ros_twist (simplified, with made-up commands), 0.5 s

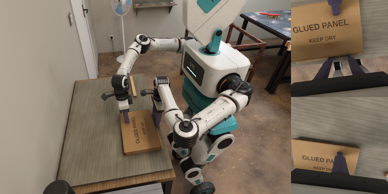R 505 21 916, -6 3 -100, -9 -100 -2, 0. L 347 45 893, 9 -1 -100, -7 -100 0, 57. Base. Camera 587 729 1666, -20 -74 -64, -96 27 -1

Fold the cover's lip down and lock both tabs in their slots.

right_twist: {linear: {x: 0.000, y: 0.000, z: 0.000}, angular: {x: 0.00, y: 0.00, z: 0.00}}
right_gripper: {position: 0.000}
left_twist: {linear: {x: -0.015, y: 0.004, z: 0.005}, angular: {x: -0.01, y: -0.01, z: 0.00}}
left_gripper: {position: 0.054}
cmd_vel: {linear: {x: 0.000, y: 0.000}, angular: {z: 0.000}}
